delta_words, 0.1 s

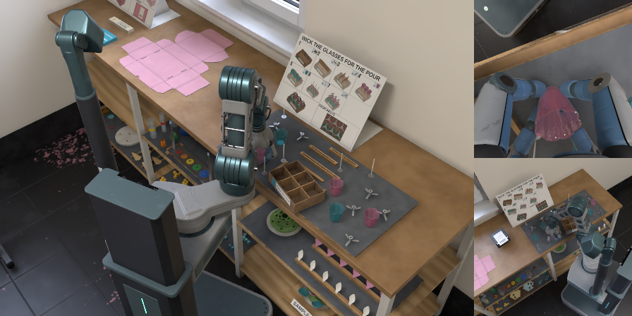R 25 1355 1372, 1 100 6, 41 -6 91, 33, tips 0 -27 155, 26 0 156, 0 26 155, -25 0 156. Base. Camera 1385, -3 70 71, 100 4 0

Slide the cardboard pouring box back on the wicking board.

R right 0 open 1t500499500i501500500m500501500r499500500 B500500500
